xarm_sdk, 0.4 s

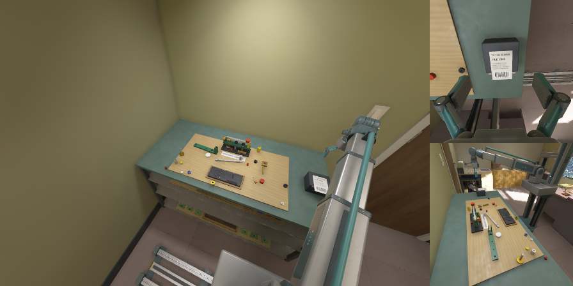R 751 -222 243, 0 0 -100, 0 -100 0, 96. Base. Camera 32 201 844, 68 27 -69, 37 -93 0
arm.set_servo_cartesian([751.4, -221.9, 243.0, 180.0, 0.0, 0.0])
arm.set_gripper_position(850)
base.move(0.0, 0.0, 0.0)

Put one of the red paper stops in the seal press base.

base.move(0.1, 9.0, 0.0)
